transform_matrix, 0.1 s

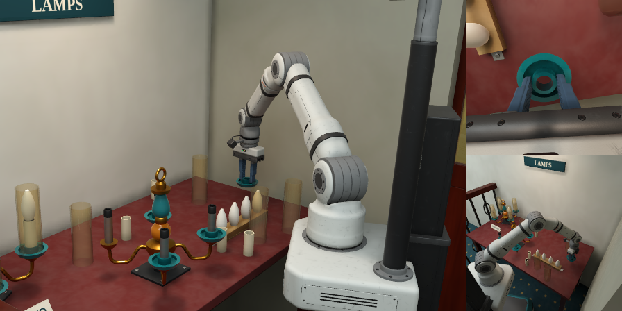R 375 -555 106, 0 0 -100, 87 -50 0, 35. Camera 92 1384 809, 16 -94 -30, -98 -18 4
matrix: 0.499 0.866 0.002 0.375 0.866 -0.499 -0.004 -0.555 -0.002 0.003 -1.000 0.106; gripper: 0.035

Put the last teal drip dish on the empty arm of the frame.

matrix: 0.499 0.866 0.001 0.394 0.866 -0.499 0.001 -0.513 0.002 0.000 -1.000 0.135; gripper: 0.031
